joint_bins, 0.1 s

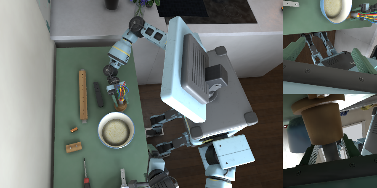R joints 82 62 -98 102 -12 52 -120, 370 -153 895, -16 97 -17, -99 -16 0, 55. L joints 108 64 -53 125 -56 91 -125, 347 206 1170, -4 -51 -86, -23 -83 50, 110. Torso joints 450. Base. Camera 503 242 1987, -22 -36 -91, -96 22 14

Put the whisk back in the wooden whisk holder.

129 132 129 126 128 134 129 126 128 128 128 128 128 128 128 255 128 128 128 128
